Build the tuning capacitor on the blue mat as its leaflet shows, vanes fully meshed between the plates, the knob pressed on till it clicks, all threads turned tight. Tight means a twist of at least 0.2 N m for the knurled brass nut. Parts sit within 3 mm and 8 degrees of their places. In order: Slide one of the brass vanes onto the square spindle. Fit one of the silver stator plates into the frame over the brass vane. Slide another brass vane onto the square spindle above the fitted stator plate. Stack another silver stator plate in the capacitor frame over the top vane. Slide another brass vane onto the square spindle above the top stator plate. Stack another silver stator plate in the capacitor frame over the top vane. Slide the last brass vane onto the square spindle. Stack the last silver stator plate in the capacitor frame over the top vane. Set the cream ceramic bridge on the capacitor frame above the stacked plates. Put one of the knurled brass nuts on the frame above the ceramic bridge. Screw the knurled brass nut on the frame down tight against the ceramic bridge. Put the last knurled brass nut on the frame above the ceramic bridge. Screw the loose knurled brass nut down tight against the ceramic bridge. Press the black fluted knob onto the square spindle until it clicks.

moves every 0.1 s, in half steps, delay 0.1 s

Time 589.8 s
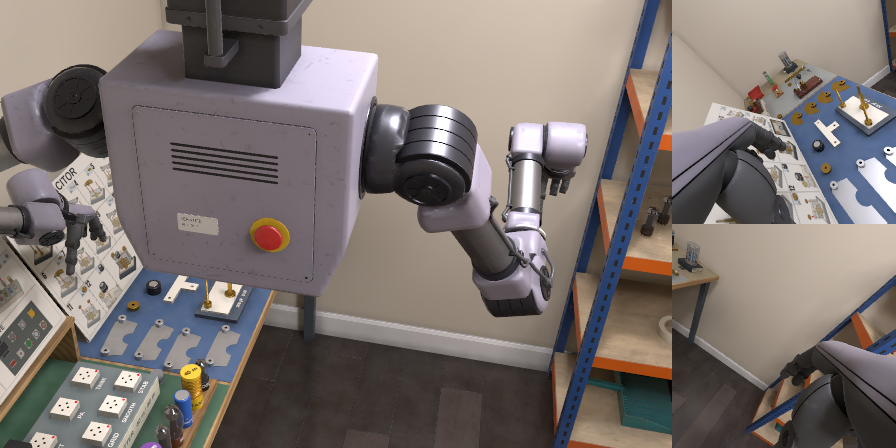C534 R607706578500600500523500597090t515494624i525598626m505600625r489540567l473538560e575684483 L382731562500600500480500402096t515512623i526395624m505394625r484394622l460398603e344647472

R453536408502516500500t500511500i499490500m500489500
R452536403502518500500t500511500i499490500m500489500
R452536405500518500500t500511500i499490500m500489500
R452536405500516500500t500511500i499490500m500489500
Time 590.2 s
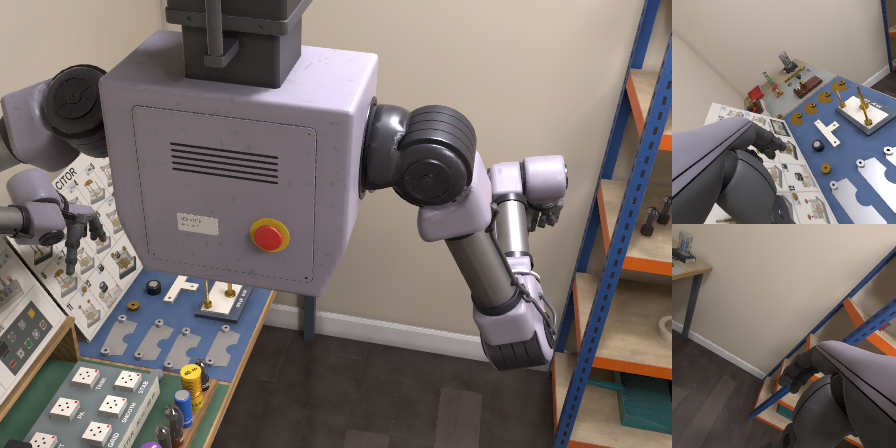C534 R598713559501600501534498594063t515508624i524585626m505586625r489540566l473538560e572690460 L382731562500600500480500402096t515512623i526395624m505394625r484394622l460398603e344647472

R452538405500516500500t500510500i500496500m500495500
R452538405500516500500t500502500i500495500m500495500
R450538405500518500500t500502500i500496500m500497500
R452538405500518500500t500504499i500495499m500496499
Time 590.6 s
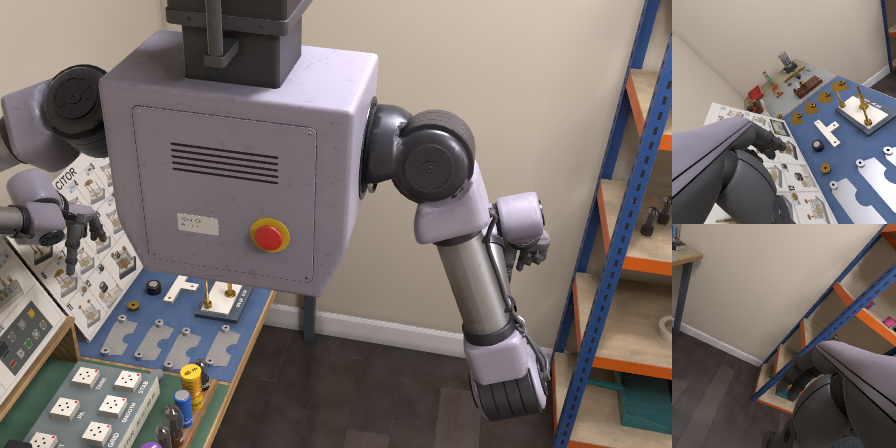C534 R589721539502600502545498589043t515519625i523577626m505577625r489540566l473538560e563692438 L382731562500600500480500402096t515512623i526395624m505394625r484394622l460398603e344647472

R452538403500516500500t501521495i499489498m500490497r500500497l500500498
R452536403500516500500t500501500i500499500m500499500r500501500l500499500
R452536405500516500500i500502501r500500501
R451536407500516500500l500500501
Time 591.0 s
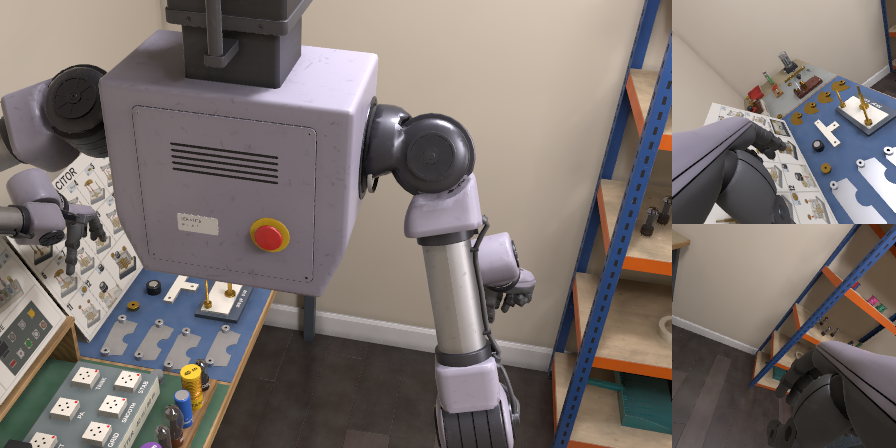C534 R579728519502600502556497583023t516530622i522568624m505569624r489540565l473538559e548689418 L382731562500600500480500402096t515512623i526395624m505394625r484394622l460398603e344647472

R452538405500518500500
R452538405502518500500t500499500
R452538405502516500500
R452536405500516500500
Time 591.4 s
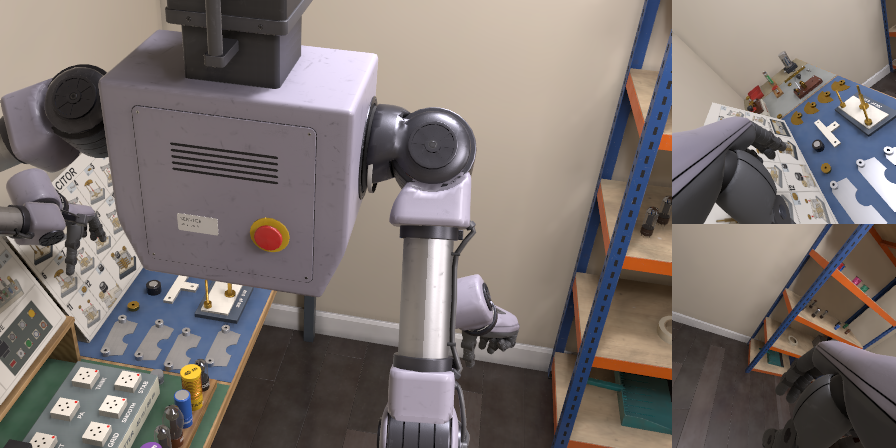C534 R569736499503600503566496575038t515520624i523573626m505573625r489540567l473538560e527680402 L382731562500600500480500402096t515512623i526395624m505394625r484394622l460398603e344647472

R453536409500516500500
R461530426500514500500
R475520447500510500500
R486510470
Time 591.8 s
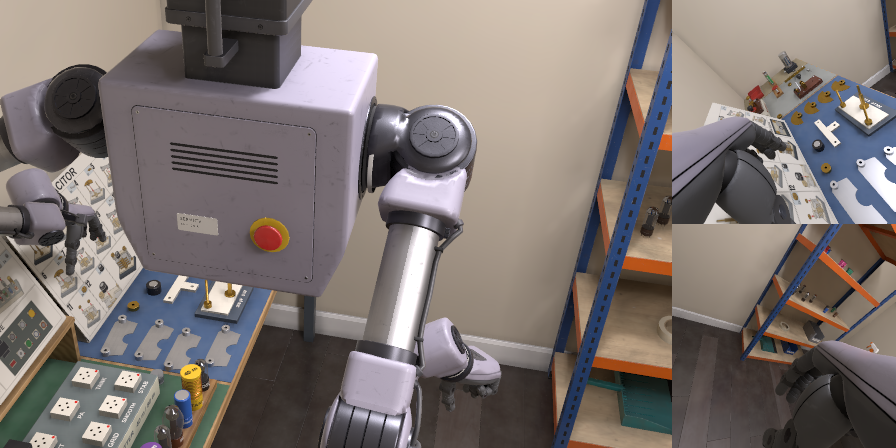C534 R560743481503600503574496567037t515521624i523573626m505573625r489540567l473538560e512667393 L382731562500600500480500402096t515512623i526395624m505394625r484394622l460398603e344647472

R494506488
hold
hold
hold
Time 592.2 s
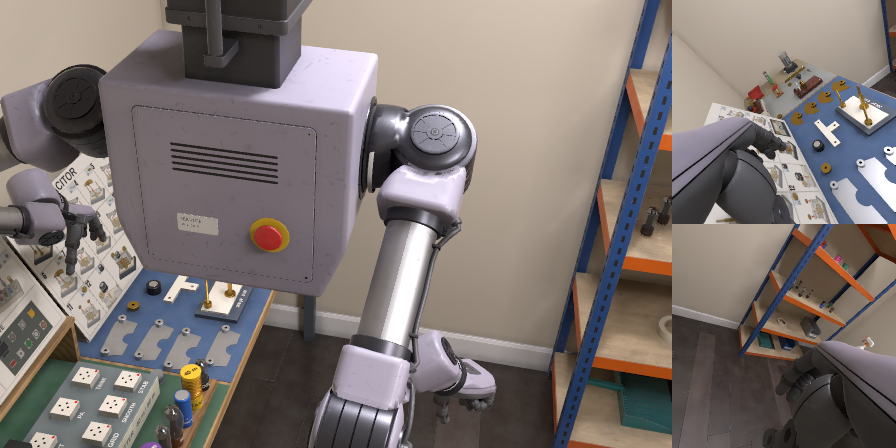C534 R559744477503600503575496566037t515521624i523573626m505573625r489540567l473538560e510664391 L382731562500600500480500402096t515512623i526395624m505394625r484394622l460398603e344647472

B502498502
B507494507
B514487515
B522480523
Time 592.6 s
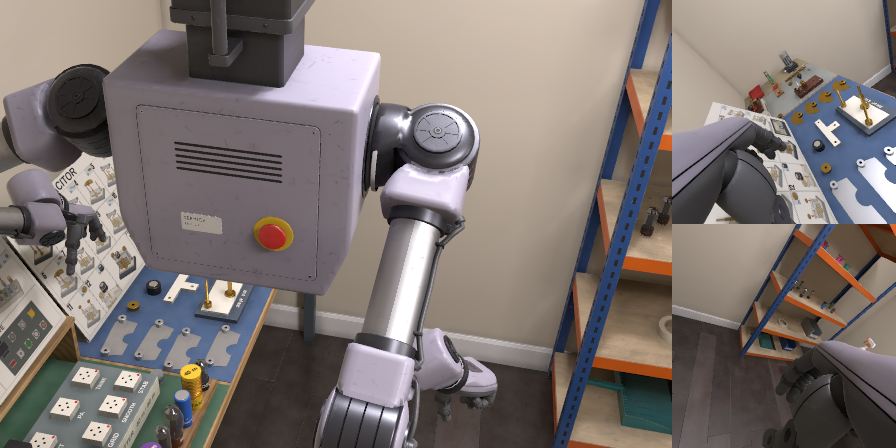C534 R560744479503600502574496567037t515521624i523573626m505573625r489540567l473538560e512664392 L383731562500600500481500402096t515512623i526395624m505394625r484394622l460398603e345647472

B529474530
B534469535
B540464541
B545460546
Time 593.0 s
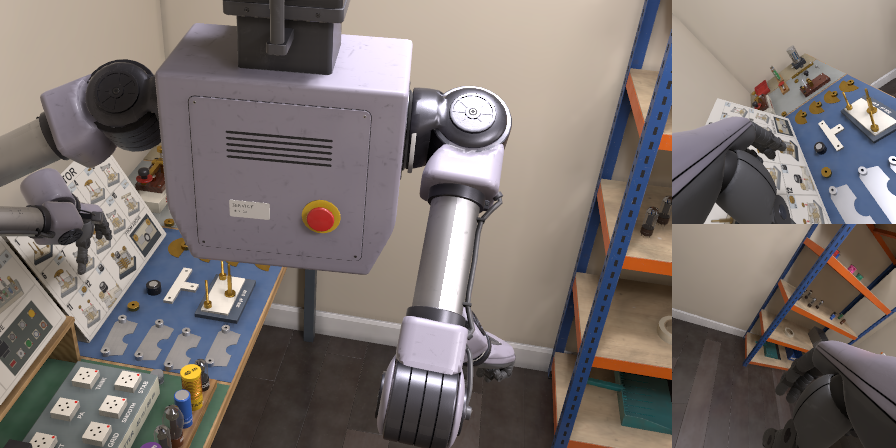C534 R571744497503600503568496573037t515521624i523573626m505573625r489540567l473538560e529664404 L387731563500600500490500401096t515512623i526395624m505394625r484394622l460398603e356647470

B549457550
B552455552
B554453555
B556452557
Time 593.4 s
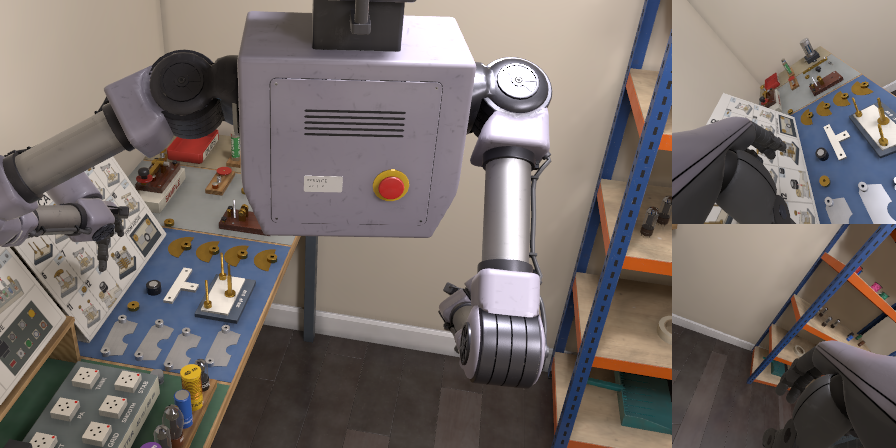C534 R586745527503600503557496582037t515521624i523573626m505573625r489540567l473538560e556664429 L394731566500600500504500400096t515512623i526395624m505394625r484394622l460398603e376647470

R502498502 B554453555
B553455553
B551456551
B547459548
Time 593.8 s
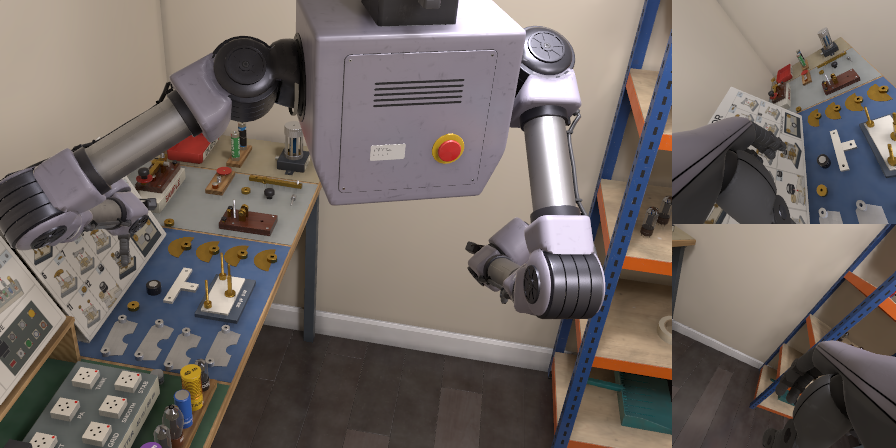C534 R597744563502600503543496590037t515521624i523573626m505573625r489540567l473538560e584664461 L402731571500600500520500402096t515512623i526395624m505394625r484394622l460398603e399647473

B542463544
B537467539
B531472532
B525477526
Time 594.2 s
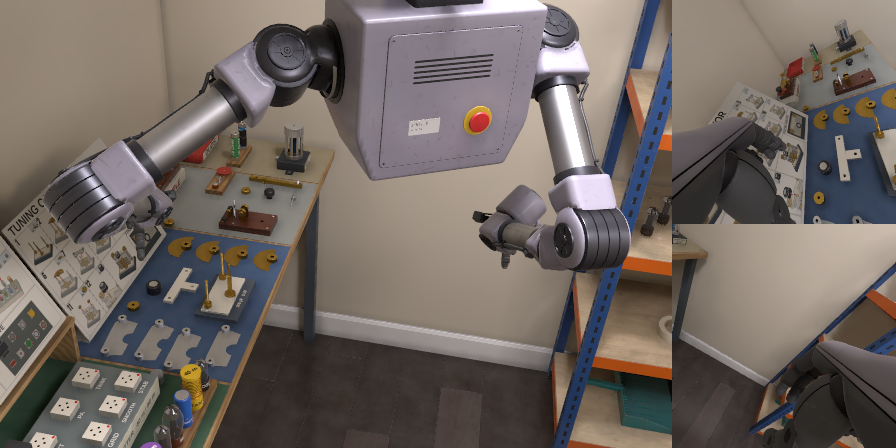C534 R601744592502600504532496595037t515521624i523573626m505573625r489540567l473538560e601664490 L406731576500600500532500405096t515512623i526395624m505394625r484394622l460398603e417647478

B519483519
B511490512
hold
B500499503
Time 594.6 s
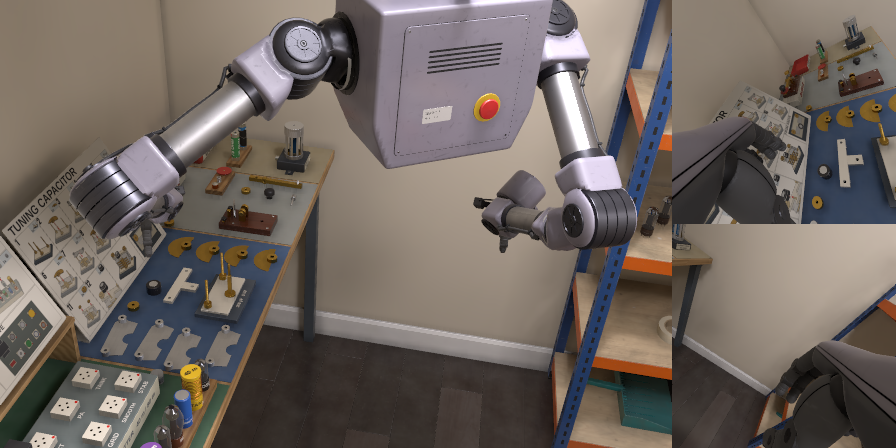C534 R602744603501600504527496596037t515521624i523573626m505573625r489540567l473538560e608664504 L408731578500600500537500407096t515512623i526395624m505394625r484394622l460398603e425647481

B499498507
B499495513
B500493519
B500491524
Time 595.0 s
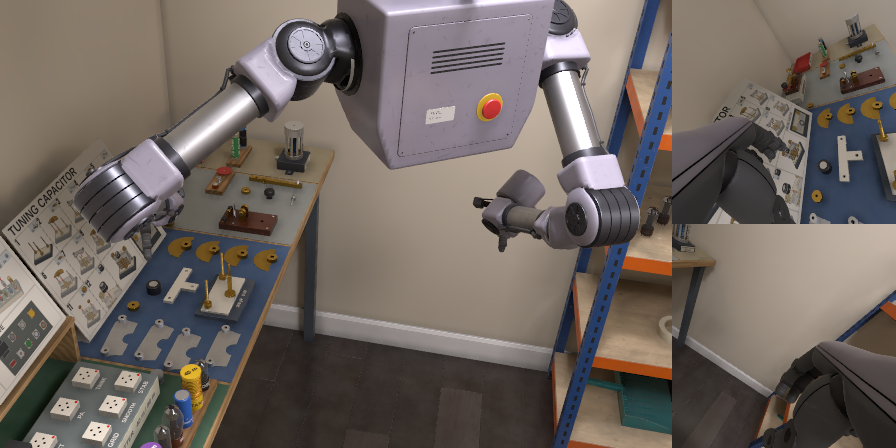C534 R602744605501600504524496597037t515521624i523573626m505573625r489540567l473538560e611664507 L409731573500600500540500408096t515512623i526395624m505394625r484394622l460398603e429647478

B500489529
B499487533
B499486538
B499485543
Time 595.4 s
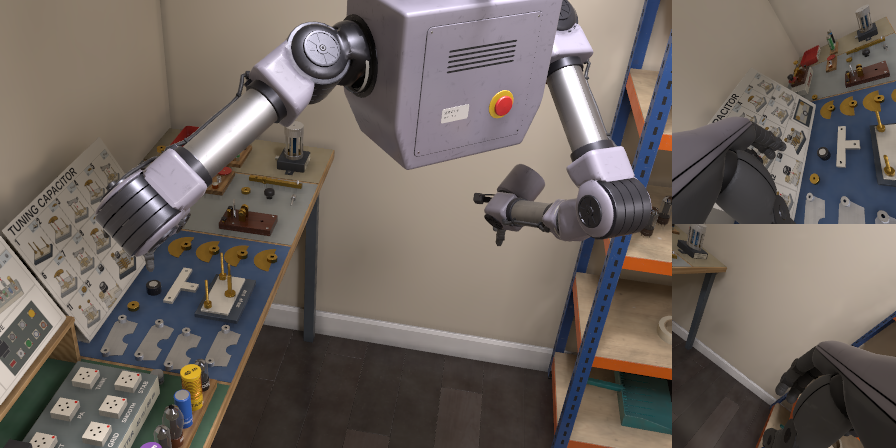C534 R600744612501600504514496599037t515521624i523573626m505573625r489540567l473538560e619664515 L411731562500600500548500412096t515512623i526395624m505394625r484394622l460398603e440647469

B499483547
B499481551
B499480556
B499478561
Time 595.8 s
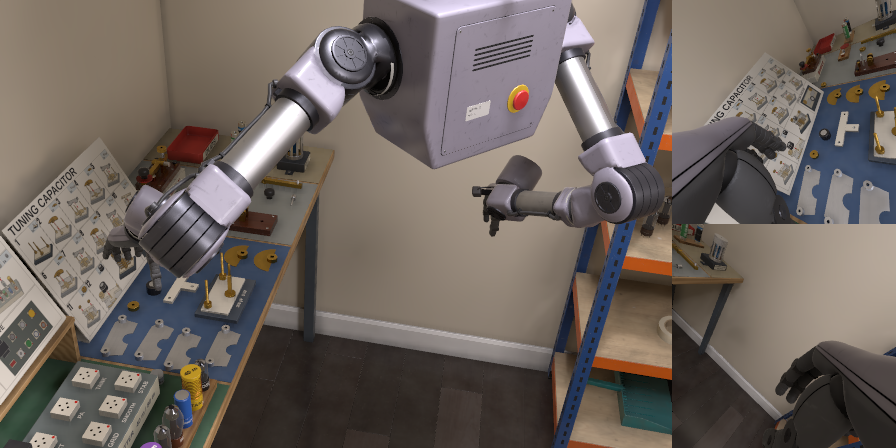C534 R597744621500600504502496600037t515521624i523573626m505573625r489540567l473538560e626664525 L416731548500600500559500419096t515512623i526395624m505394625r484394622l460398603e453647460

B499477564
B500475568
B500475571
B499473575
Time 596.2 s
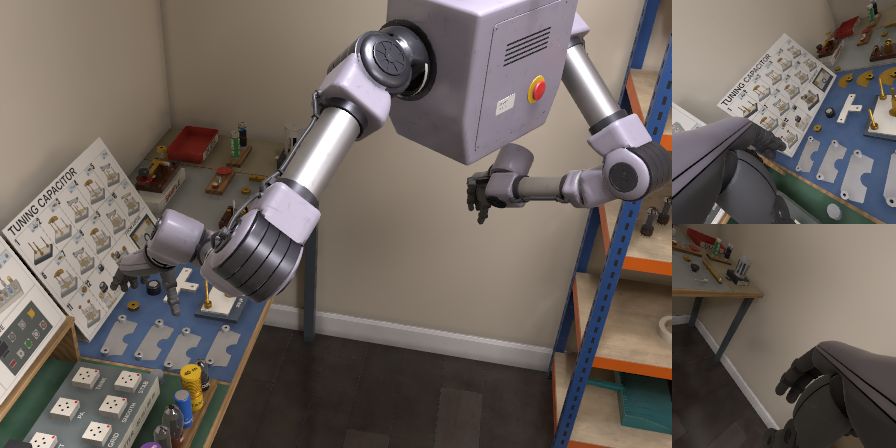C534 R591744633500600504483496599037t515521624i523573626m505573625r489540567l473538560e637664544 L426731528500600500573500431096t515512623i526395624m505394625r484394622l460398603e479647449

B499472578
B499471581
B500470582
B500469585
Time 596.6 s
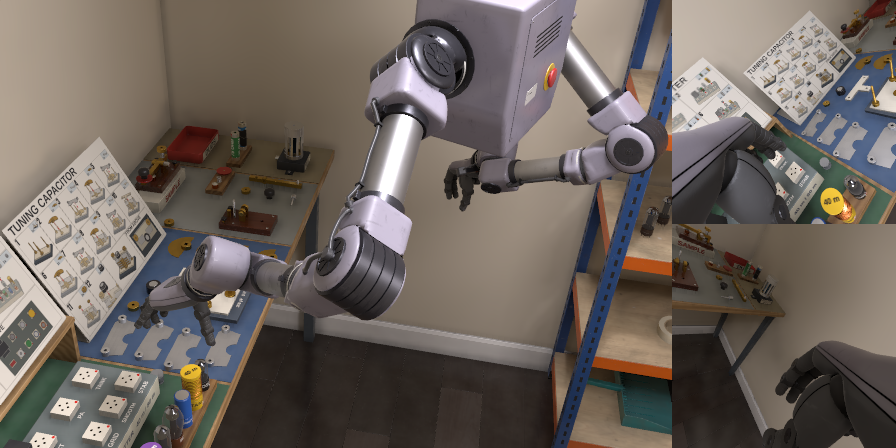C534 R578744647499600504459496591037t515521624i523573626m505573625r489540567l473538560e646664576 L445731504500600500588500452096t515512623i526395624m505394625r484394622l460398603e520647441

B500468587
B499469588
B499468590
B499467592
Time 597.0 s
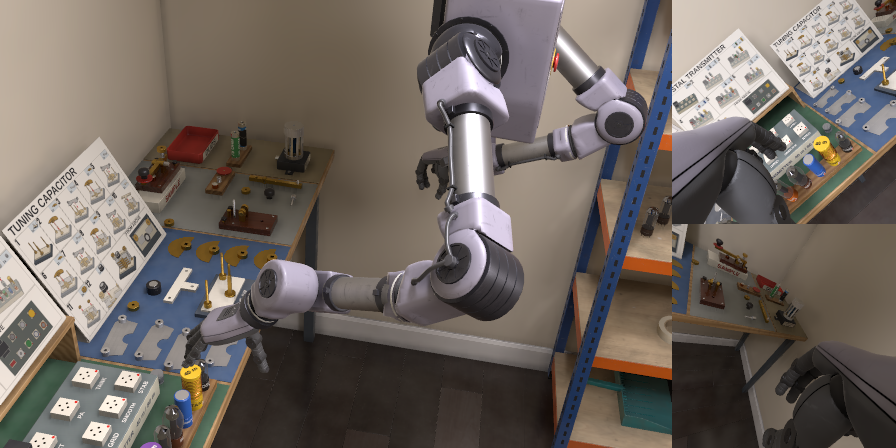C534 R565744657498600503440496580037t515521624i523573626m505573625r489540567l473538560e647664598 L466731488500600500596500472096t515512623i526395624m505394625r484394622l460398603e548647442

B500467592
B500467592
B500467593
B500466593
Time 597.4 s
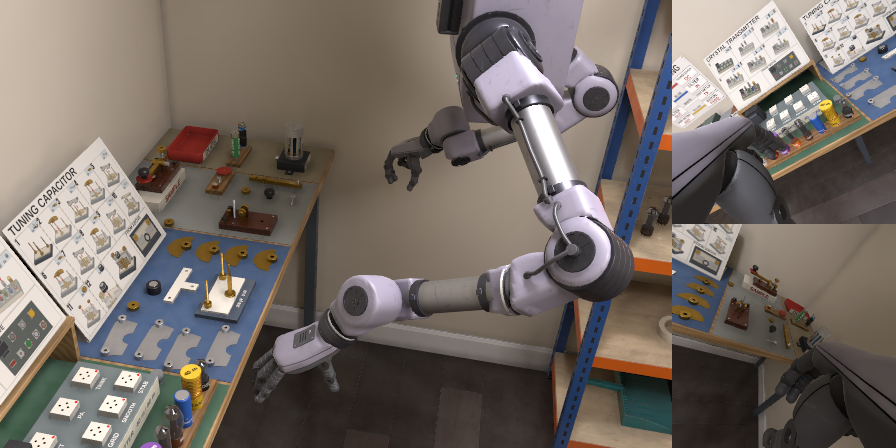C534 R544744665497600503419496559037t515521624i523573626m505573625r489540567l473538560e638664636 L500731474500600500600500502096t515512623i526395624m505394625r484394622l460398603e596647457

B499467589
R498500498500500502500 B499467591
B500469588
B500468589
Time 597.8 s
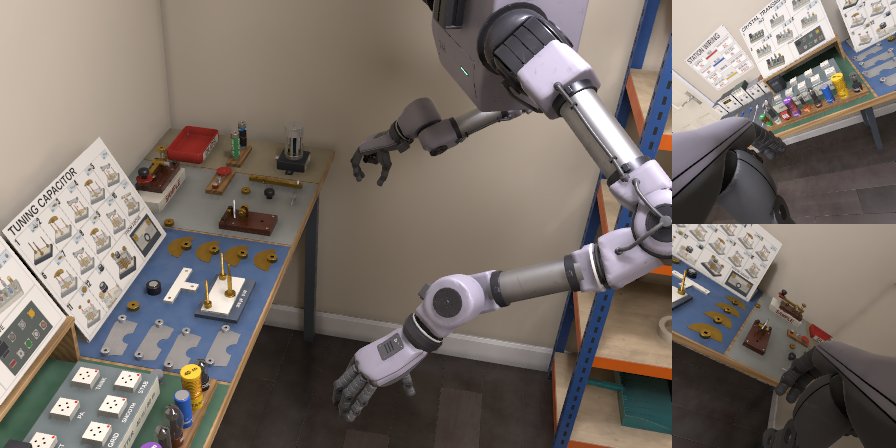C534 R527744666496600502408496539037t515521624i523573626m505573625r489540567l473538560e628664657 L527731471500600500597500524096t515512623i526395624m505394625r484394622l460398603e621647472

B500469585
B499470583
B499471582
B499472578
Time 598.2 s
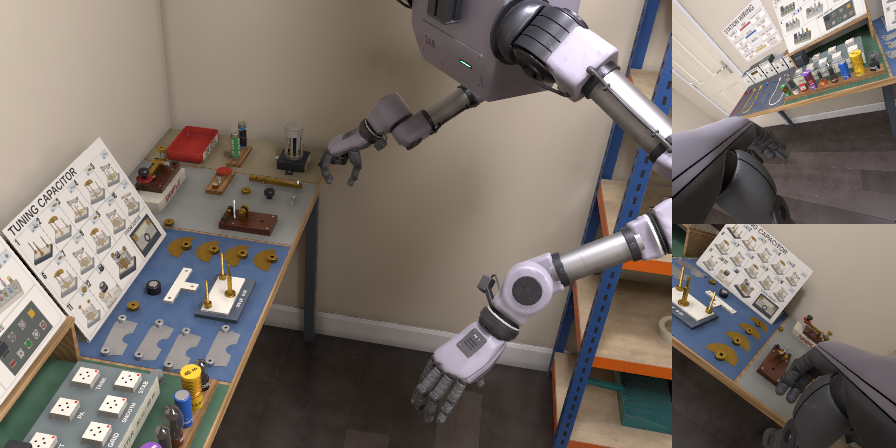C534 R509744664496600501401496515037t515521624i523573626m505573625r489540567l473538560e608664680 L557731474500600500588500548096t515512623i526395624m505394625r484394622l460398603e648647499

B500473575
B500473574
B499474571
B499476566
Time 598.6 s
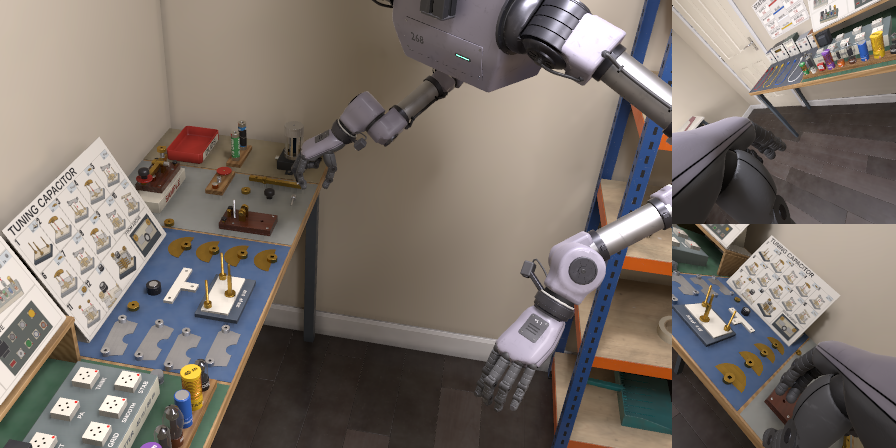C534 R494744658496600500400496493037t515521624i523573626m505573625r489540567l473538560e587664695 L582731483500600500576500565096t515512623i526395624m505394625r484394622l460398603e665647528

R500500500 B499478563
B499479560
B499480555
B499481551
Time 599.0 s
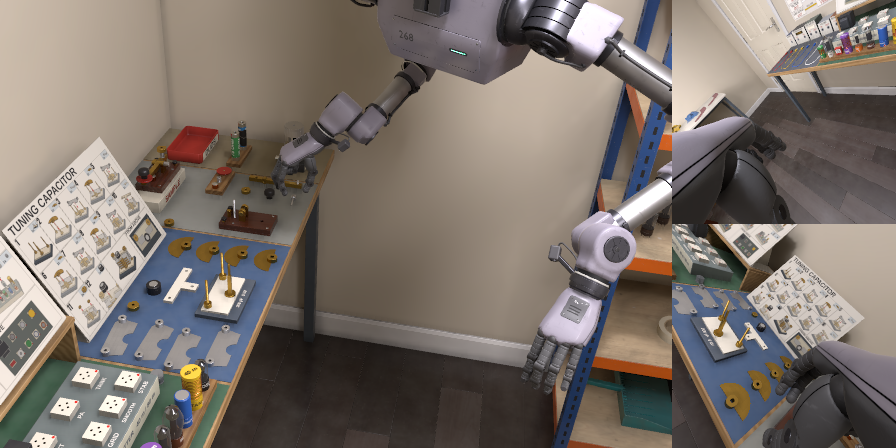C534 R482744651496600499403496476037t515521624i523573626m505573625r489540567l473538560e567664704 L600731495500600500563500578096t515512623i526395624m505394625r484394622l460398603e675647554

B499483547
B499485543
B499487537
B500488533
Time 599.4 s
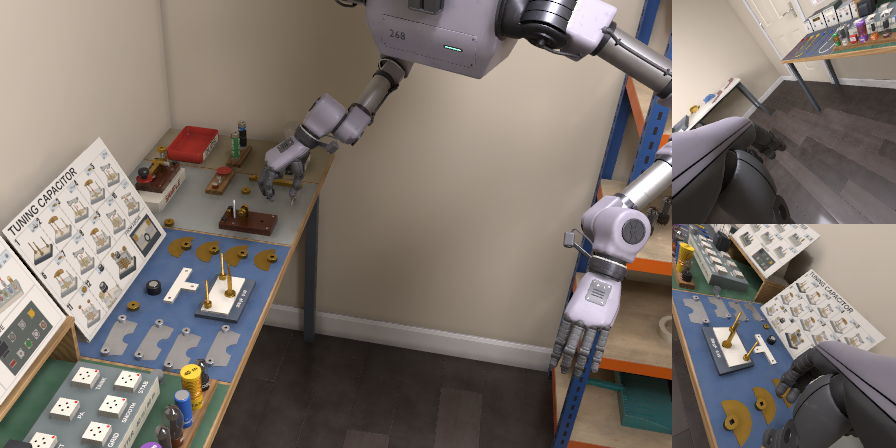C534 R475744644496600498407496463037t515521624i523573626m505573625r489540567l473538560e551664709 L613731505500600500552500585096t515512623i526395624m505394625r484394622l460398603e679647575

B500490527
B499492523
B499494517
B500496512
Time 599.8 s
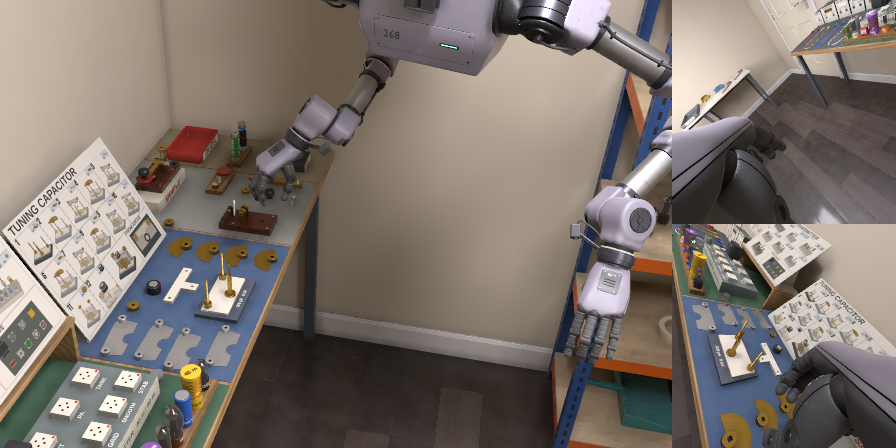C534 R471744640496600498410496456037t515521624i523573626m505573625r489540567l473538560e541664710 L619731512500600500545500589096t515512623i526395624m505394625r484394622l460398603e679647587

B500497507
hold
hold
hold
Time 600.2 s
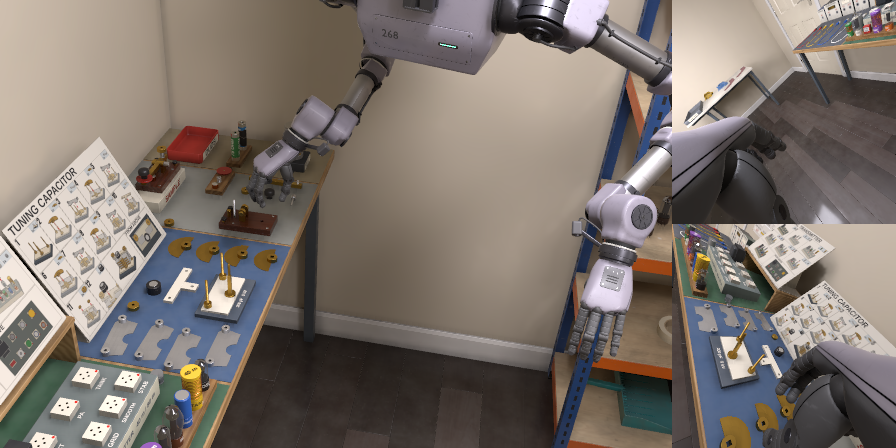C534 R470744639496600498411496455037t515521624i523573626m505573625r489540567l473538560e538664710 L620731513500600500544500590096t515512623i526395624m505394625r484394622l460398603e679647591

hold
hold
hold
R500506500e500506500 L500506500e500506500
R500518500e500520500 L500518500e500520500
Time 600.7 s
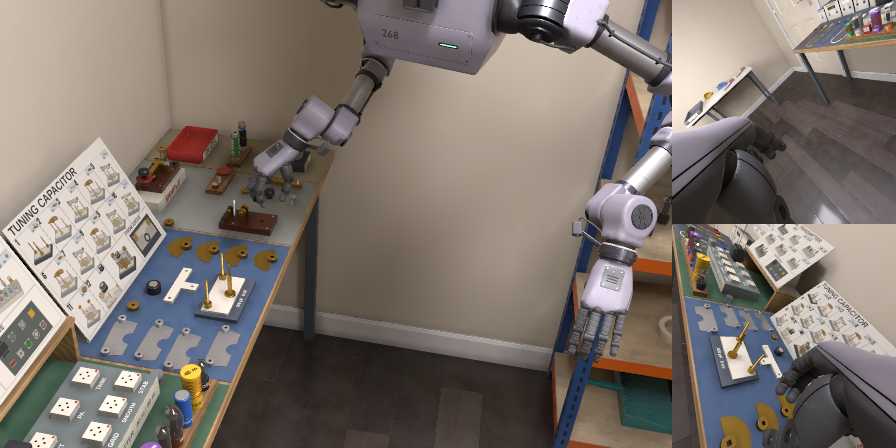C534 R470744639496600498411496455037t515521624i523573626m505573625r489540567l473538560e538664710 L620731513500600500544500590096t515512623i526395624m505394625r484394622l460398603e679647591

R500534500e500534500 L500534500e500538502
R500548500e498544500 L500548500e493560511
R500552500e496546499 L500552500e490568516
R500548500e496544499 L498548500e493558511
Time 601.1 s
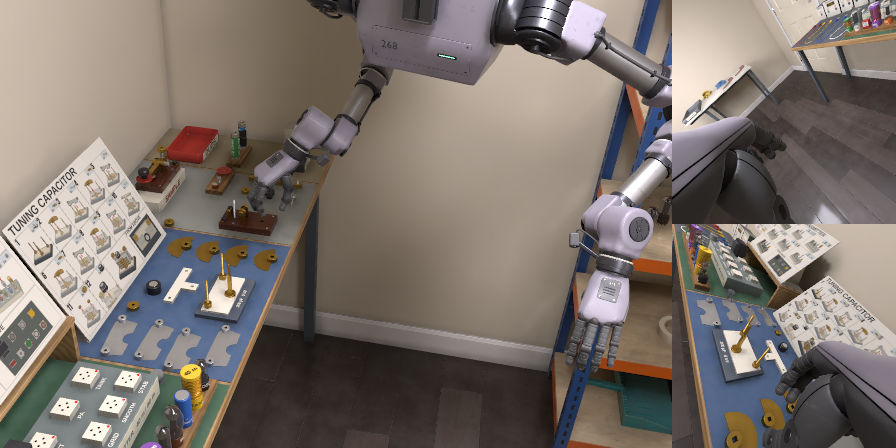C534 R470752639496600498411496455037t515521624i523573626m505573625r489540567l473538560e538670710 L620739513500600500544500590096t515512623i526395624m505394625r484394622l460398603e679655592

R500540500e500542500 L500542500e500544502
R500542500e500542502 L500544498e500544502
R500544500e500544500 L500544500e500546502
R498542500e500544500 L498542500e500542500
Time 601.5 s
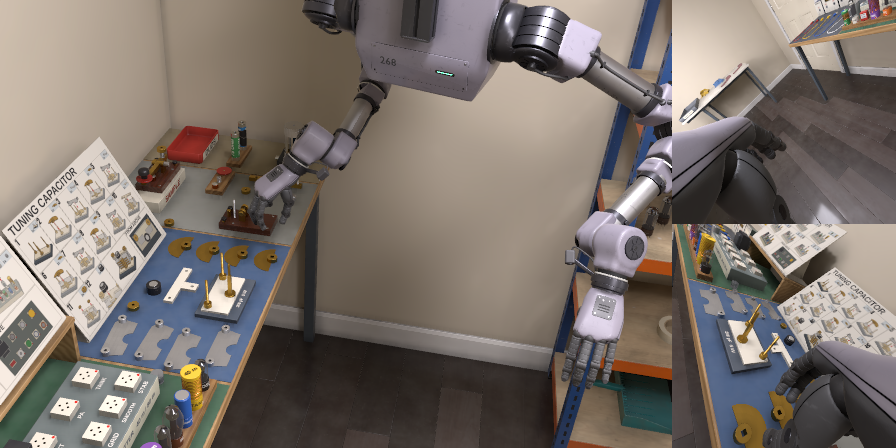C534 R470762639496600498411496455037t515521624i523573626m505573625r489540567l473538560e538679710 L620748513500600500544500590096t515512623i526395624m505394625r484394622l460398603e678666594

R500540500e500542500 L500540500e503536497
R500540500e502542500 L500540500e504534493
R500532500e506540501 L500532500e511514480
R500516500e506524499 L500516500e510500482
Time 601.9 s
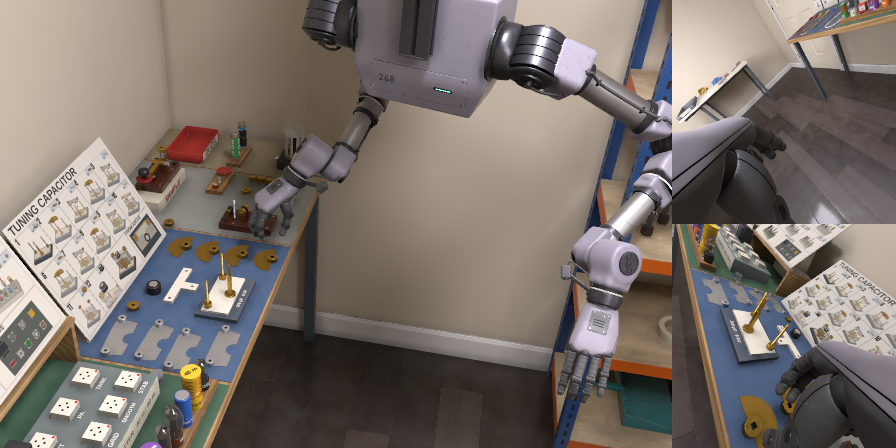C534 R470770639496600498411496455037t515521624i523573626m505573625r489540567l473538560e538688710 L620757513500600500544500590096t515512623i526395624m505394625r484394622l460398603e678674593

hold
hold
hold
hold
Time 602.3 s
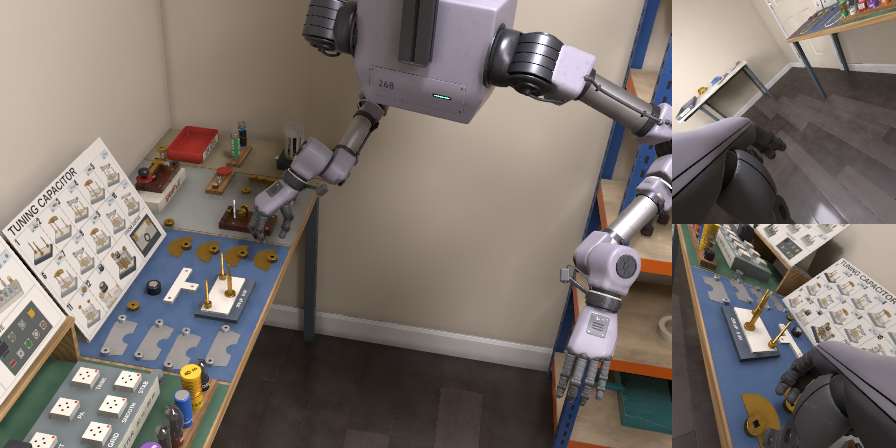C534 R470771639496600498411496455037t515521624i523573626m505573625r489540567l473538560e538691710 L620758513500600500544500590096t515512623i526395624m505394625r484394622l460398603e679674591

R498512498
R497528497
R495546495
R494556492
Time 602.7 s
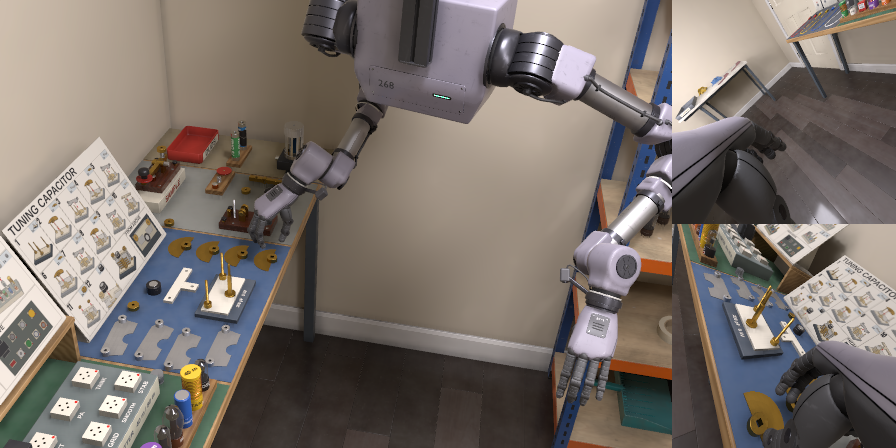C534 R470775639496600498411496455037t515521624i523573626m505573625r489540567l473538560e537692710 L620758513500600500544500590096t515512623i526395624m505394625r484394622l460398603e679674591

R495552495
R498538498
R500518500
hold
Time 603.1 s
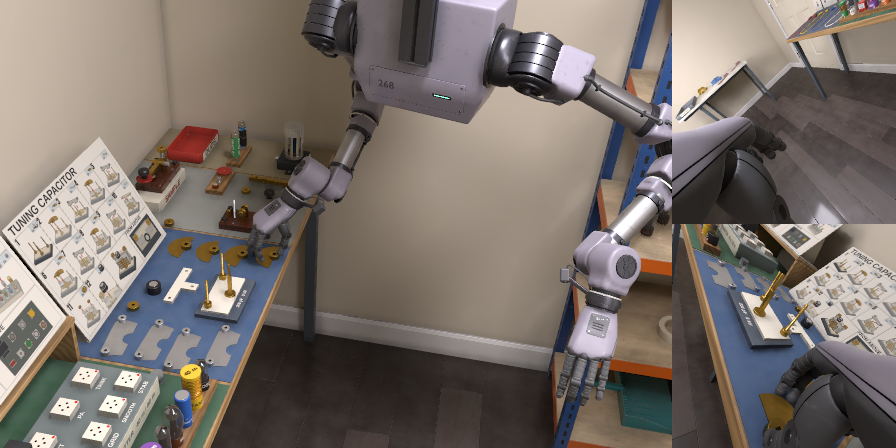C534 R469783638496600498411495455038t515520624i523573626m505573625r489540567l473538560e532697708 L620758513500600500544500590096t515512623i526395624m505394625r484394622l460398603e679674591

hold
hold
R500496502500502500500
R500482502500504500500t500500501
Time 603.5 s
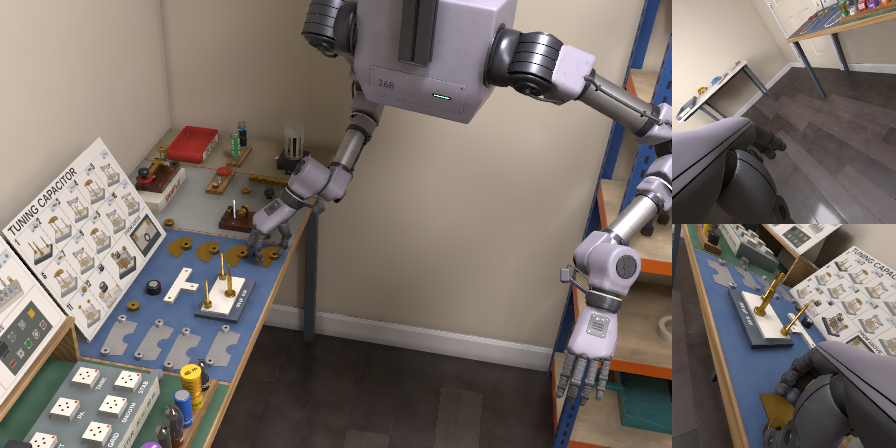C534 R469783638497600498411496455037t515521624i523573626m505573625r489540567l473538560e533697708 L620758513500600500544500590096t515512623i526395624m505394625r484394622l460398603e679674591

R501460504500508502500
R505444507500510502500
R507454514500510500500
R507478516500508500500
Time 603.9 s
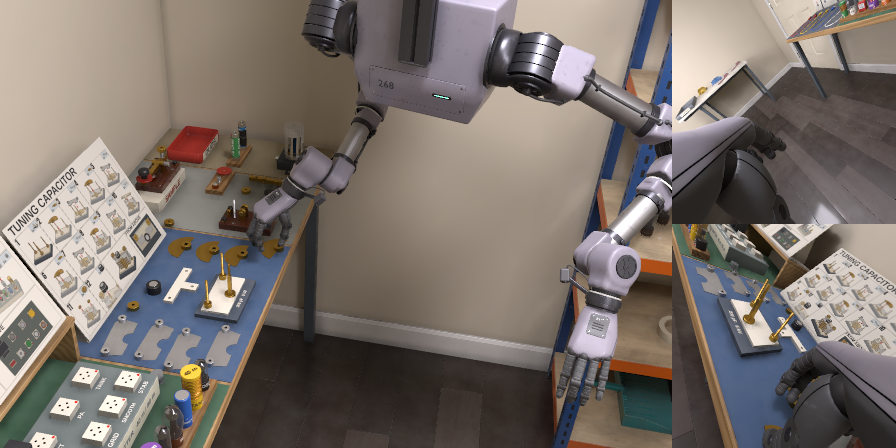C534 R470775639496600498409496460038t515520625i523573626m505573625r489540567l473538560e536694709 L620758513500600500544500590096t515512623i526395624m505394625r484394622l460398603e679674591

R504492511
hold
hold
hold
R502498511500506500500
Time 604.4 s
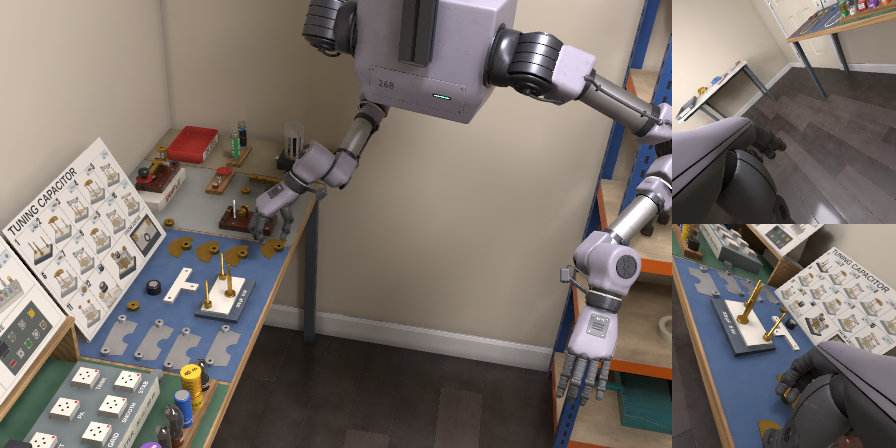C534 R470773641496600498407496462038t515520625i523573626m505573625r489540567l473538560e538691710 L620758513500600500544500590096t515512623i526395624m505394625r484394622l460398603e679674591

R505494522500514500500
R510496531500522500500
R511502535500528500500
R508504530500526500500
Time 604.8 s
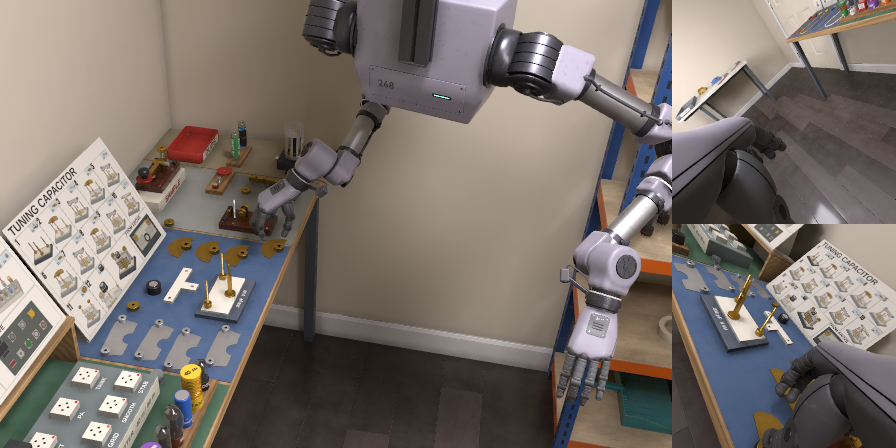C534 R471772645496600498404496471038t515520625i523573626m505573625r489540567l473538560e540689711 L620758513500600500544500590096t515512623i526395624m505394625r484394622l460398603e679674591

R505504524500518500500
R503502513
R501502504502502500500
hold
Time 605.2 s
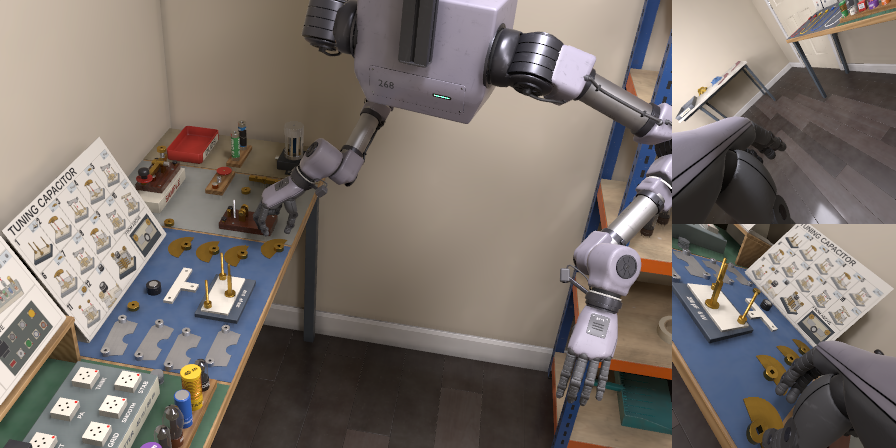C534 R472773650496600499401496484038t515520625i523573626m505573625r489540567l473538560e542687711 L620758513500600500544500590096t515512623i526395624m505394625r484394622l460398603e679674591

R500500498
hold
R500508500
R502520500
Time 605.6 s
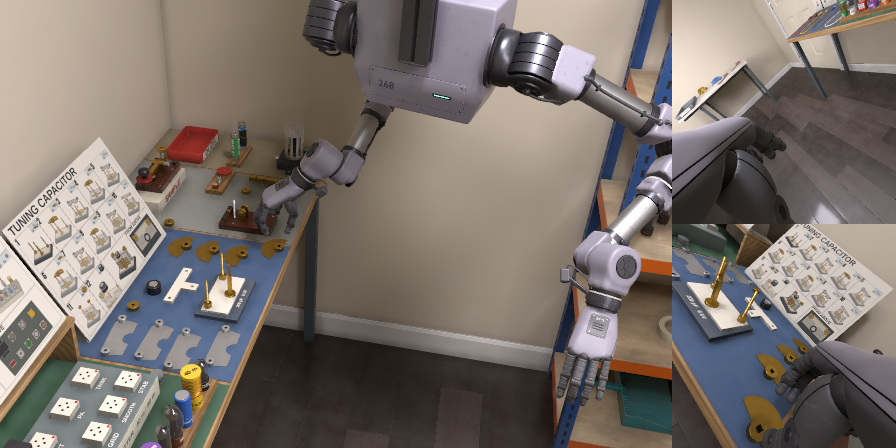C534 R472773650496600500401496484038t515520625i523573626m505573625r489540567l473538560e542687711 L620758513500600500544500590096t515512623i526395624m505394625r484394622l460398603e679674591

R502536498
R504544499
R502540500
R502528500
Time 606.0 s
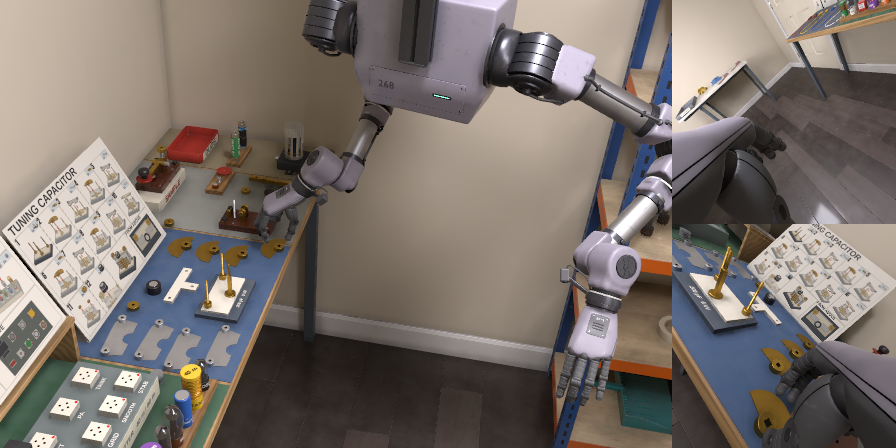C534 R473780649496600500401496484038t515520625i523573626m505573625r489540567l473538560e540690710 L620758513500600500544500590096t515512623i526395624m505394625r484394622l460398603e679674591

R500514502
R500506500
hold
hold
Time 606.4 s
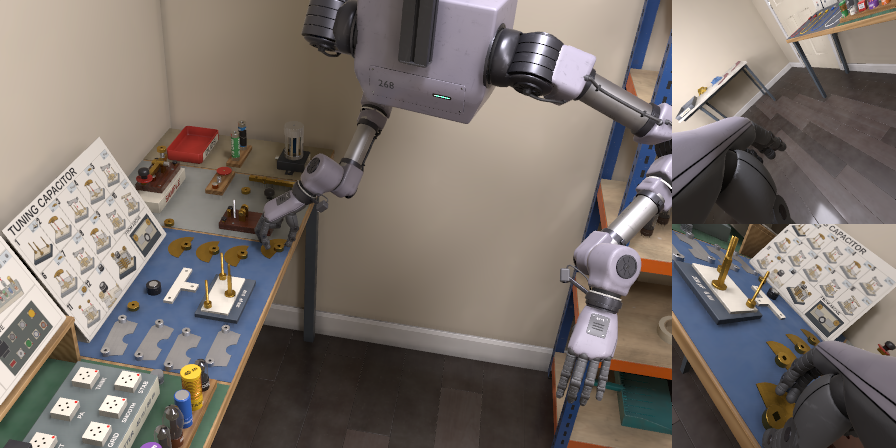C534 R473784650496600500401496484038t515520625i523573626m505573625r489540567l473538560e538692710 L620758513500600500544500590096t515512623i526395624m505394625r484394622l460398603e679674591

hold
R500504500
R500508500
R500510500
R500510500
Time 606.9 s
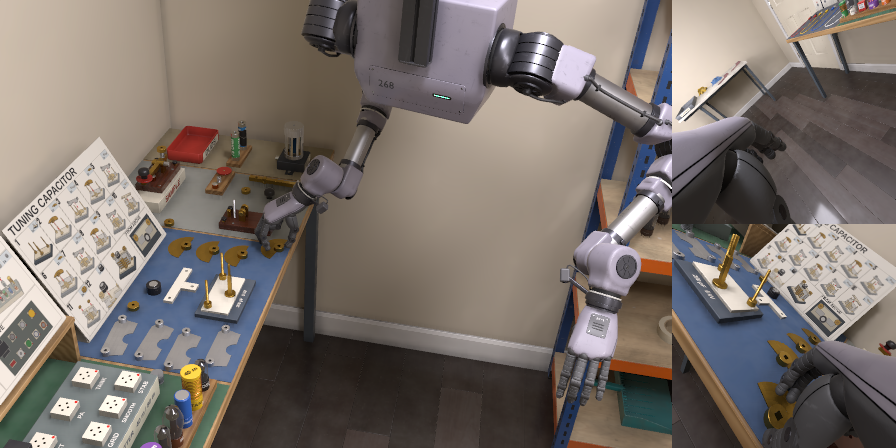C534 R473785650496600500401496484038t515520625i523573626m505573625r489540567l473538560e538692709 L620758513500600500544500590096t515512623i526395624m505394625r484394622l460398603e679674591

R500510500
R500500500
Rt500500499
hold
